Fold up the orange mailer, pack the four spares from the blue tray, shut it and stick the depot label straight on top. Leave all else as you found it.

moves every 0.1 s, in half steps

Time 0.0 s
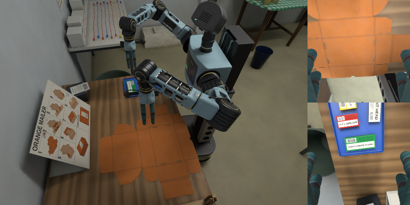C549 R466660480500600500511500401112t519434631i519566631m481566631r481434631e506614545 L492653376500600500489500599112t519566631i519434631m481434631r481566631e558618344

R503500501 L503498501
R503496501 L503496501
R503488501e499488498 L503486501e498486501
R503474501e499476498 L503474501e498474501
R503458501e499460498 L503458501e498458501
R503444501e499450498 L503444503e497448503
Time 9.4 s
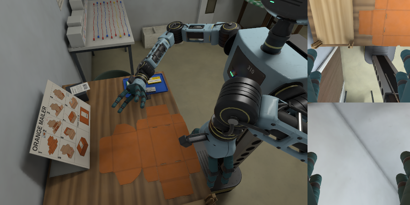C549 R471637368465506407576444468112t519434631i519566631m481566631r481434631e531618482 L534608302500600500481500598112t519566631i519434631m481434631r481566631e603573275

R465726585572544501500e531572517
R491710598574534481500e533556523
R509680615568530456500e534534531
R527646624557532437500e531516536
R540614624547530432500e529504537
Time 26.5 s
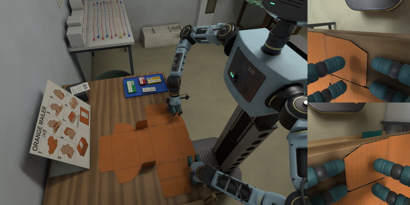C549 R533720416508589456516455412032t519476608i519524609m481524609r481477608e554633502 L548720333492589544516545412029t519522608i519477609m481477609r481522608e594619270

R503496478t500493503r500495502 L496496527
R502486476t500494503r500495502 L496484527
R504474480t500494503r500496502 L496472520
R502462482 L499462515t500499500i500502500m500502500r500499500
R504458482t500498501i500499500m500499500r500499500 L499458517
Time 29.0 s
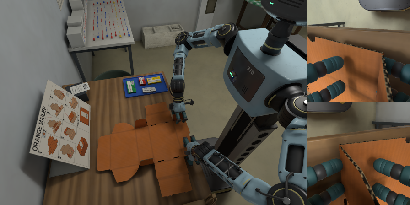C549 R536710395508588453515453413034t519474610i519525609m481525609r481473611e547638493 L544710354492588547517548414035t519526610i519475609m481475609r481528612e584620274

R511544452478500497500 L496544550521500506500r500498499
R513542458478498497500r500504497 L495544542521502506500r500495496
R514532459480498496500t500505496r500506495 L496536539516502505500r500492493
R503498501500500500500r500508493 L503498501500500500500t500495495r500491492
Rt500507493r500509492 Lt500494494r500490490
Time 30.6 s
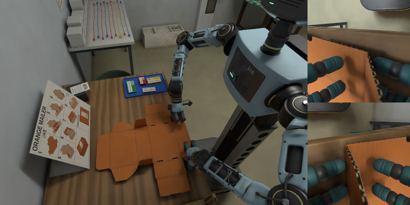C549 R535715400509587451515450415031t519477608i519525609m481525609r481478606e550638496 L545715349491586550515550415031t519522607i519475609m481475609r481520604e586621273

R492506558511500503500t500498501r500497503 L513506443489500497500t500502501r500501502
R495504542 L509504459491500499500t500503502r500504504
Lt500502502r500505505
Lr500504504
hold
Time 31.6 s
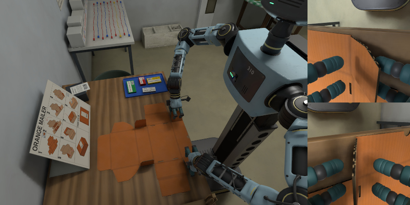C549 R533713407509589455516454412033t519475609i519525609m481525609r481475609e551635499 L545714343492589545516545412034t519525609i519475609m481475609r481525609e589619272

R498464482 L491464537
R503470472 L491464543
R509476463 L491470549e467494513
R511486450498500501500 L490480558503500501500
R513498443496500499500 L490492565504500501500
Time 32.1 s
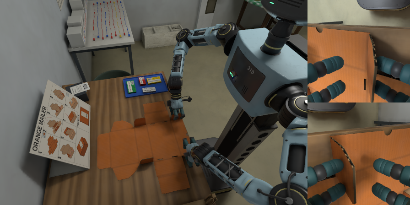C549 R534708400509589455516454413033t519475609i519525609m481525609r481475610e549636496 L543708352491589545517546413034t519525610i519475609m481475609r481525609e585618274

R512516441489500499500 L491514562511500503500
R512534447482500498500 L493532555518500502500
R510546461480500496500 L495546542520500504500
R508546474480500496500 L497546528520500504500
R506538485485500499500 L499538517514500504500r500500501
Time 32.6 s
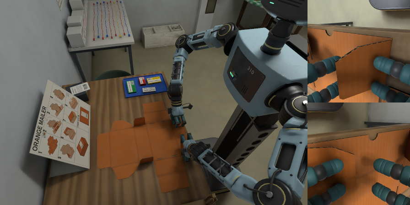C549 R535715391511583446515445418033t519475609i519525609m481525609r481475609e548642491 L541715361490583554516555418034t519525609i519475610m481475609r481524608e579624278

R504522494 L501522510
R501490504501500502500 L503492501501500502500r500501502
R500464513507500502500 L503464491494500500500r500502503
R494438534516500503500t500498502r500498502 L507438470484500497500r500502503
R490422552523500505500 L511420452477500495500e526442470
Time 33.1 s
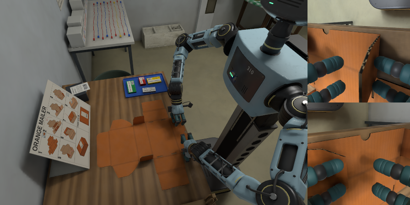C549 R535710394510585448516447417034t519475610i519525609m481525609r481475610e548641492 L542710359490585552516553417034t519525609i519475609m481475609r481526611e581623277

R478422560534500506500r500499500e482448521 L513420449468500494500
R462432557542500507500r500500499e468454500 L509430459460500493500r500499499
R441456539549500507500t500501499e451470468 L502452474455500492500
R426480519551500508500e439486436 L496474489453500491500
R408496501552500510500 L489494510451500491500
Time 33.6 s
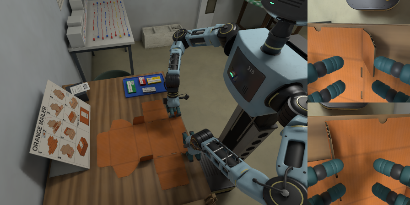C549 R525701403505596474518473405033t519475609i519525609m481525609r481475609e542633491 L543700353495596528518528406034t519525609i519475609m481475609r481525610e579614276

R394502491552500510500 L483508531451500491500
R380500483546500510500 L472516560453500493500
R375500479534500508500 L464522586460500494500
R379502478523500505500 L460538602473500496500
R387506477 L461554604
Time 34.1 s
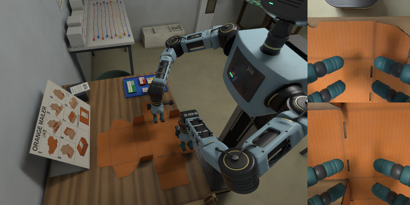C549 R502703399502600499519498402033t519475609i519525609m481525609r481475609e531633471 L536705365501600501519501402034t519525609i519475609m481475609r481525610e557617296

R396514478 L469568589
R400522479 L478572566e474548580
R403534480 L489566542
R406544483 L495558523
R409552486 L499552511
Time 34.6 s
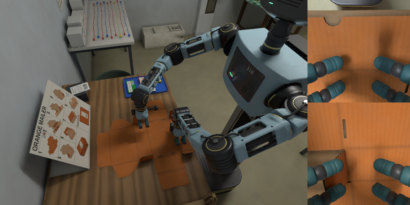C549 R482709395502600500519500402033t519475609i519525609m481525609r481475609e528633455 L532718376501600500519499402034t519525609i519475609m481475609r481525610e551626312

R418556489 L502546506
R443542494 L501534504
hold
Lm500499501
Li500499501
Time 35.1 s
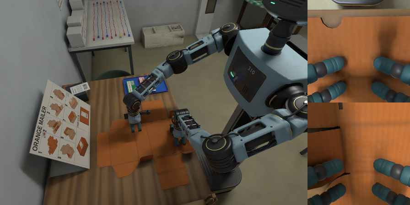C549 R473715394501600500519500402033t519475609i519525609m481525609r481475609e530634438 L532721377500600500519500402032t519524608i519476608m481476608r481524608e551628314

Li500499502m500499502
Lt500501502r500501502
R500494500 Li500498502m500498502
R508462499 Li500498503m500498503r500502503
R517430501496500501500 Lt500502503
R523418507487498498500e481476595
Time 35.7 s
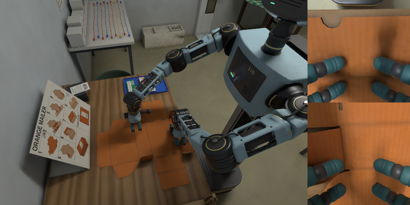C549 R474711394500600500519500402033t519475609i519525609m481525609r481475609e528633443 L532721377500600500519500402032t519524609i519476608m481476608r481524608e551628314

R526426514475496494500e490480602 Lm500497503
R520444521465496491500 Li500497503m500497503r500502503
R515460525460496488500
R508474531456496489500 Lt500502503i500496503
R503482539456498489500 Lm500496504
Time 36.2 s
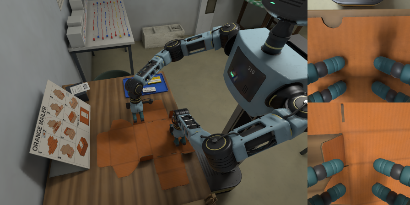C549 R478700397504598479521479405033t519475609i519525609m481525609r481475609e528632461 L532721377500600500519500402032t519525609i519476609m481476609r481525609e551628314

R497490547456500489500 Li500496504
R494494553459500491500 Li500495504m500495504r500502504
R495498542470500493500 Lt500502503
hold
Lm500494504
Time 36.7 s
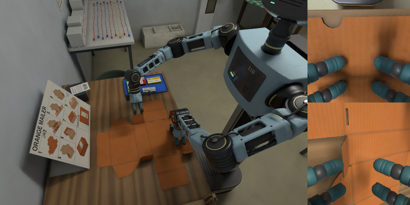C549 R477698404510590457519456412033t519475609i519525609m481525609r481475609e532635472 L532721377500600500519500402032t519525609i519476609m481476609r481525609e551628314

Li500494503r500503503
R498500501498500501500
Lm500493503
Li500494503
R501504502 Li500493503
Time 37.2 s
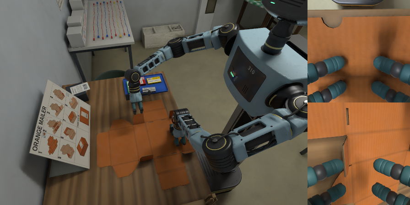C549 R477698405510589455519454413033t519475609i519525609m481525609r481475609e533635473 L532721377500600500519500402032t519524610i519476609m481476609r481524609e551628314

R499526504 Lt500503502
R499550504 Lr500504503
R501562497 Lt500503503m500493504
R503558489 Lt500503503
R507536470
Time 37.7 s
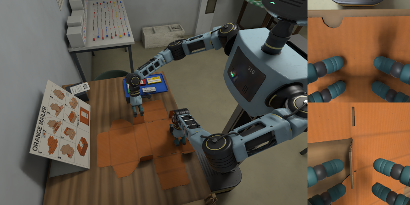C549 R477706405510589455519454413033t519475609i519525609m481525609r481475609e533638470 L532721377500600500519500402033t519525609i519475609m481475609r481525609e551628314

R510514454 Li500494504
R512502437498500501500
R514502430496500499500
R516518434491500497500 Lr500504503
R513534443484500495500 Lt500504503
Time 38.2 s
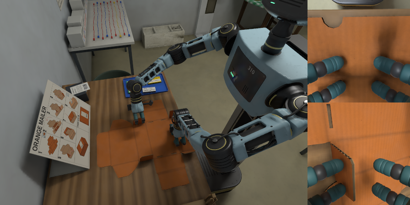C549 R480709393510588454519453414033t519475609i519525609m481525609r481475609e533640463 L532721377500600500519500402034t519525610i519475609m481475609r481525609e551628314

R509546457480500496500
R507550470480500496500 Lm500492504
R504542482r500499501
R501524491
R501490502501500502500e496492512
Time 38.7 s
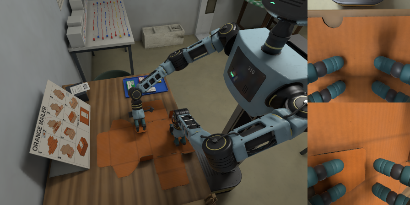C549 R481716387513582444518443420033t519475609i519525609m481525609r481475609e534645456 L532721377500600500519500402034t519525610i519475609m481475609r481525609e551628314

R497458516507500502500e489478537
R491434537516500503500r500499501
R491422554523500505500 L503512497r500505504
R501424561532500506500 L504474488
R517432558540500507500 L511432475503500501500
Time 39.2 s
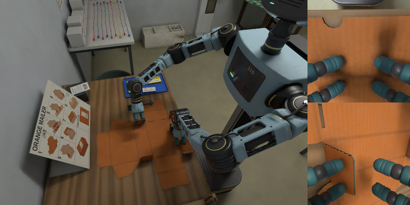C549 R480706394510588454520453414033t519475609i519525609m481525609r481475610e532639466 L532721377500600500519500402037t519527611i519473611m481473611r481526611e551628313

R539454542545500508500 L523398450511498503500t500502501r500503502e521434411
R556474523547500509500 L540388425520496504500t500498498i500502498m500502498r500498498
R572494507547500509500 L553412400532494506500i500504497m500504497r500496497
R584504493548500511500 L554442385540496507500t500498498m500504497
R599508480546500510500 L550466384547498507500i500502498r500498498
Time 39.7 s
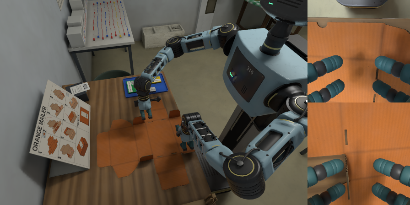C549 R490701400504598482522482404033t519475609i519525609m481525609r481474610e531633471 L538704363496599514521515403036t519526610i519474611m481474611r481526611e563617289

R612510469539500508500e489496466 L541486396549498509500t500499499m500501499
R613528460527500504500e495512461 L529528416547498509500
R608552457 L519568439539498510500
R586572461506500500500 L510568461525500506500
R564582470 L506546479
